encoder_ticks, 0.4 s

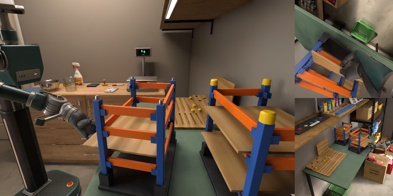R joints 90 39 -118 84 6 -32 -74, 768 -166 122, 97 13 21, 20 7 -98, 0, tips 14 38 124, 23 52 124, 6 53 124, -11 43 56, -22 42 51. Torso joints 740. Base. Camera 1112 -583 400, -37 87 -31, 92 38 -2
3071,2489,704,3004,2111,1683,1207,0,14,38,124,23,52,124,6,53,124,-11,43,56,-22,42,51,740,0,0,2048

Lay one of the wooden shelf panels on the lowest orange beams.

3052,2427,712,2884,2126,1740,1206,0,22,87,90,18,30,112,4,30,108,-11,43,56,-21,41,52,740,0,0,2048
